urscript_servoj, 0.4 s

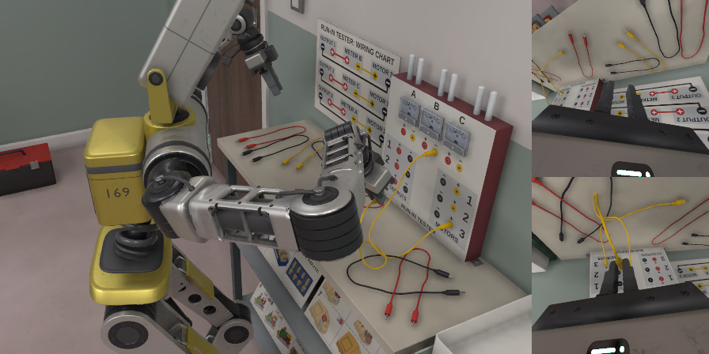R joints 112 45 -103 122 78 -59 51, 455 -83 181, 48 31 -82, -53 85 1, 9. L joints 145 106 -104 129 100 -101 10, 312 387 244, 44 -15 -88, 31 95 0, 23. Torso joints 343. Base. Camera 111 -972 798, 10 85 -52, 99 -13 -1
servoj([1.9595, 0.7816, -1.8062, 2.1283, 1.3683, -1.0374, 0.8939]) # right
rq_move(233) # right
servoj([2.5339, 1.8414, -1.8226, 2.2442, 1.7507, -1.7675, 0.1724]) # left
rq_move(202) # left
set_torso([0.343])
set_base([0.000, 0.000, 0.0000])

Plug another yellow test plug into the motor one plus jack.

servoj([1.8923, 0.5824, -1.8309, 1.7589, 1.3206, -1.0617, 0.9876]) # right
rq_move(255) # right
servoj([2.5338, 1.8426, -1.8231, 2.2443, 1.7507, -1.7670, 0.1718]) # left
set_base([0.000, 0.000, 0.0002])
